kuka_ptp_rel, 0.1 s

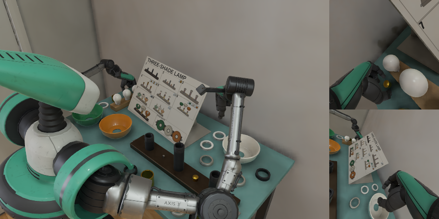R joints 74 52 -27 98 86 -89 -9, 540 -232 271, 10 10 -99, 70 70 14, 15, tips 15 26 124, 16 68 126, 7 44 74, -10 40 66, -21 39 59. L joints 67 52 -44 56 76 -61 -23, 654 450 21, 0 0 -100, -97 26 0, 23, tips 15 -20 124, 15 -73 126, 6 -43 75, -10 -40 66, -22 -39 60. Torso joints 226. Base. Camera -140 -652 823, 57 59 -57, 71 -70 -1

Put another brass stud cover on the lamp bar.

R: GRIP(15.0)
L: PTP_REL {A1 -0.07, A2 -0.04, A3 0.02, A4 -0.10, A5 0.03, A6 0.08, A7 -0.10}
L: GRIP(23.2)
